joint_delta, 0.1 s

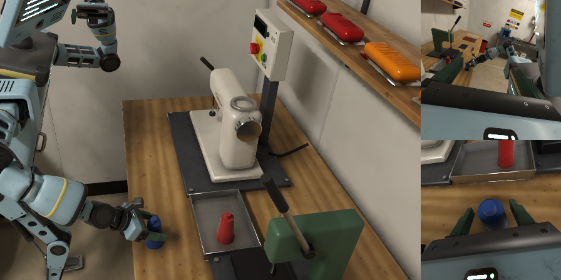R joints 16 106 -38 105 -120 -8 33, 462 -545 38, 79 17 -58, 22 -98 1, 76. L joints 84 22 -8 129 -74 74 13, 299 67 469, -4 -100 -7, -100 4 4, 110. Torso joints 472. Camera 384 -1362 953, 21 79 -58, 97 -22 6

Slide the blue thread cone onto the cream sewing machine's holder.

R472504524491490492515500
